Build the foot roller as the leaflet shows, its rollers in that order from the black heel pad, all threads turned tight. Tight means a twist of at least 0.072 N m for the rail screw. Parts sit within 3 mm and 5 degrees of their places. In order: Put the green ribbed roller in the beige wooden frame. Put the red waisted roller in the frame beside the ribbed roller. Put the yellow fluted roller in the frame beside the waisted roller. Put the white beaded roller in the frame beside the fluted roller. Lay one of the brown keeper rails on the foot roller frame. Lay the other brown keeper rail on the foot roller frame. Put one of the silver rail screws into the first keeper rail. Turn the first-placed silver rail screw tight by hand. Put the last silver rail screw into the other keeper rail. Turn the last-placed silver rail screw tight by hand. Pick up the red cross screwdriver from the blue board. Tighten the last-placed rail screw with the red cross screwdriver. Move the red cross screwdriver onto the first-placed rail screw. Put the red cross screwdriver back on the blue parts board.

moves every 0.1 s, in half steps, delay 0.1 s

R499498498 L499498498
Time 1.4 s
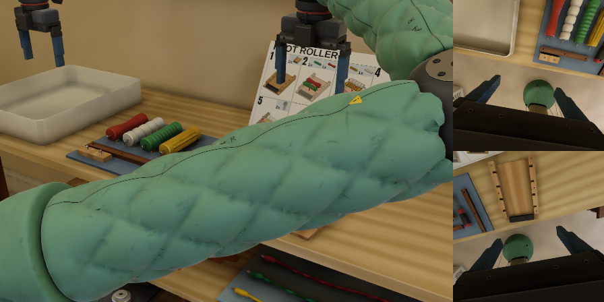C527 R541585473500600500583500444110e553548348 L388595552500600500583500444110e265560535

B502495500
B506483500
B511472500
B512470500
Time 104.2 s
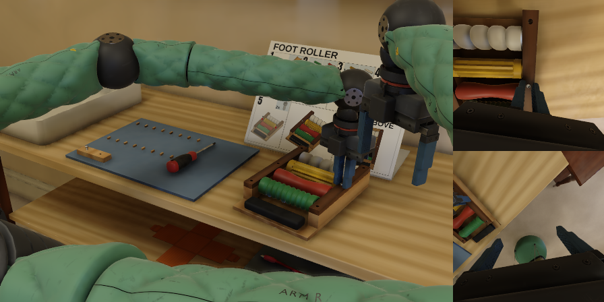C527 R566601423500600500546500411110e564574300 L566646487499600500571500429014e440579504

L496498500502396499500
L496496500500398500500e516502483
L497498499499400498500e517498482
L498496501499400498500
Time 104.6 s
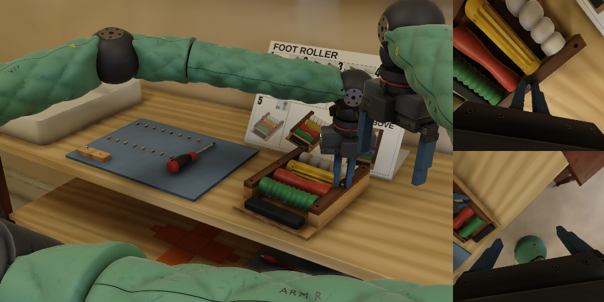C527 R566601423500600500546500411110e564573300 L566646487500600500600500500014e440576504

L497496499500398500500e516500480
L497496499500396500500
L497494499500398500500e515500481
L496496500500422500500
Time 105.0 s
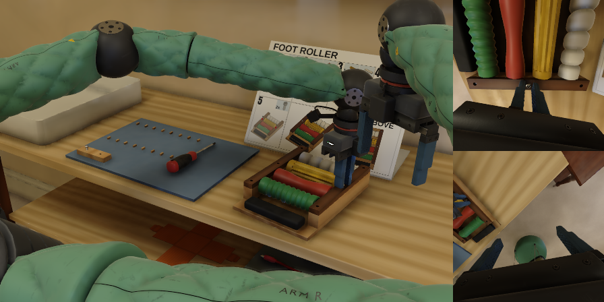C527 R566601423500600500546500411110e564573300 L566646487500600500572500570014e440572503

L497496499500462500500
hold
hold
L496496500
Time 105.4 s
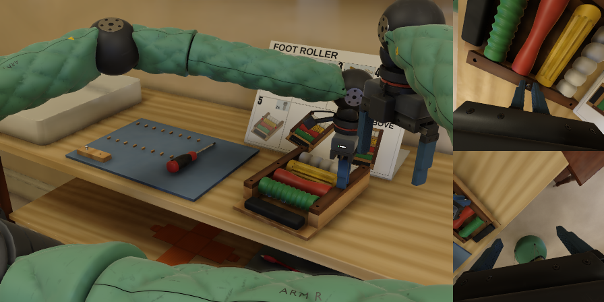C527 R566601423500600500546500411110e564573300 L566646487500600500542500591014e441571502

L496496500502500499486
hold
hold
hold
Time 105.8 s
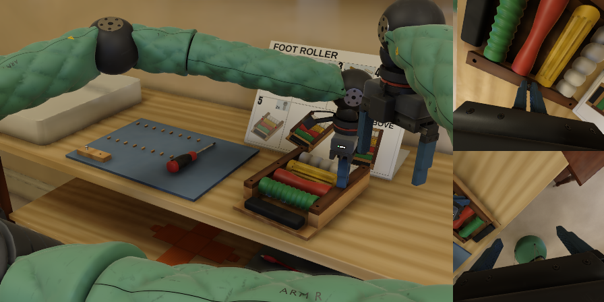C527 R566601423500600500546500411110e564573300 L566646487500600500542500591008e440570502

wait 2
L497496499500524500500
L497496499500566500500e513526491
L497496499500592500500
L497496499500602500500e514532492
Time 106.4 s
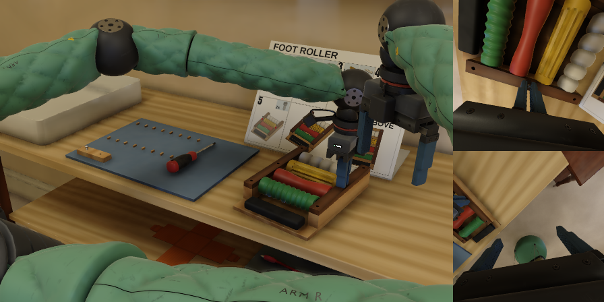C527 R566601423500600500546500411110e564573300 L566646487500600501562500578007e440571502

L497496499497600499500
L497496499498600501500e512528489
L497496499500602500500
L496496497500602500500
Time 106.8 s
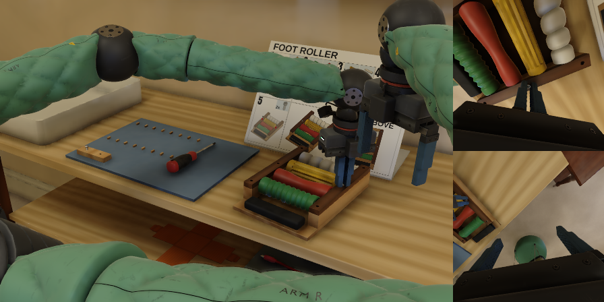C527 R566601423500600500546500411110e564574300 L566646487500600500599500512007e440575504

L496496497500602500500e513528491
L496496497500604500500
L496496497500604500500e516524487
L496496497498602501500
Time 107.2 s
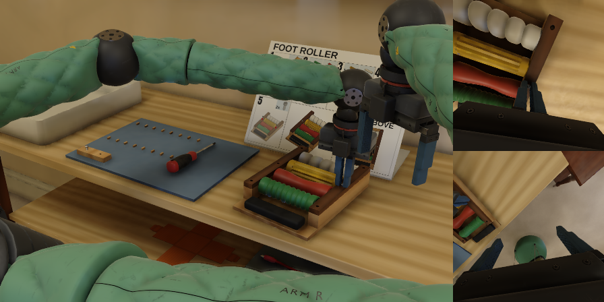C527 R566601423500600500546500411110e564573300 L566646487500600501579500438007e440578505

L496496497500600500500e516522487
L497496499500604500500
L496496500500602500500
L496496500500600500500e516522487
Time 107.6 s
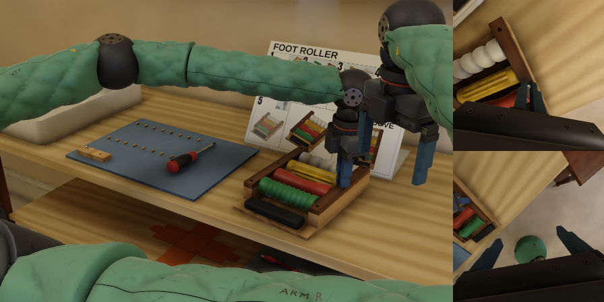C527 R566601423500600500546500411110e564573300 L566646487500600500512500401007e440580505

L496496500500602500500
L497496499500604500500e517518484
L496496500500604500500
L497496499502602499500
